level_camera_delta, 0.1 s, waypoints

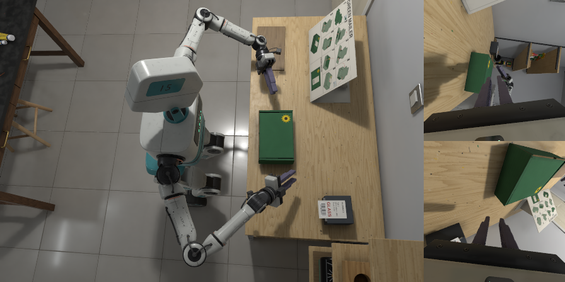R 182 1484 319, 63 57 53, -9 -62 78, 28. L 125 1488 738, 22 10 -97, 30 -95 -3, 17. Base. Camera 1606, -11 94 31, 99 11 0

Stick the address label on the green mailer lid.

R509501470454482471506 L500499500500501500501 B500500500
